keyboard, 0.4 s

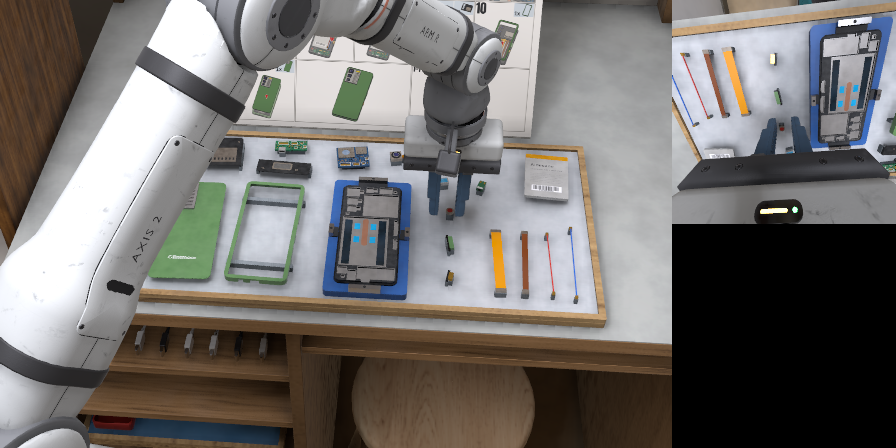R 126 853 853, 0 100 0, -100 0 9, 20. Base. Camera 912, -1 72 69, 100 1 0

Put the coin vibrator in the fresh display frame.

> f4 w1
